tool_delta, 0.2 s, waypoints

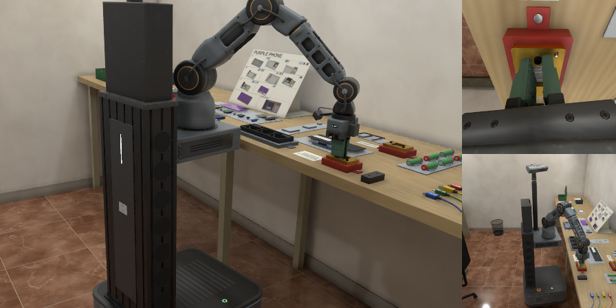R 345 378 1307, 0 100 0, 67 0 74, 12. Base. Camera 422, 1 29 96, 100 -4 0

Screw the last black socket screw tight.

R500502500500500481488
